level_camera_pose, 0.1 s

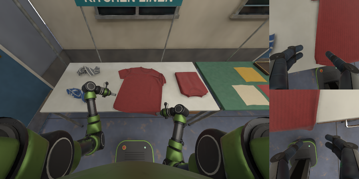R 248 800 280, 1 97 22, 100 0 -2, 60, tips 0 -39 146, 12 38 147, -12 38 146. L -221 699 436, 10 91 41, 97 0 -24, 60, tips 0 40 145, 12 -38 146, -12 -38 147. Base. Head 0 55. Camera 1632, 0 82 57, 100 0 0
R562700320501597522600500498060t500500500i500500500m500500500 L445675359510591541597500476060t500500500i500500500m500500500 B500500500 E500500

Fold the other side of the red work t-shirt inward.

R570688326504595531600499490060 E500499
